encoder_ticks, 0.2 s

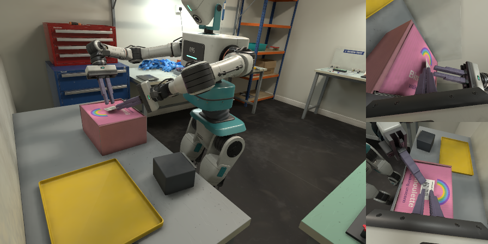R joints 75 31 -66 77 -78 83 -60, 525 -56 170, -10 56 -82, 98 22 3, 14. L joints 89 30 -117 129 -1 -68 9, 490 -11 156, 80 -45 -40, 31 -27 91, 0. Torso joints 364. Base. Camera 649 922 519, -42 -81 -42, -90 43 6
2898,2396,1299,2927,1164,2993,1370,14,3055,2387,715,3514,2036,1279,2145,0,364,0,0,2048

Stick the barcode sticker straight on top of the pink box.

2887,2392,1295,2922,1159,2984,1359,14,3055,2387,715,3514,2036,1279,2145,0,364,0,0,2048
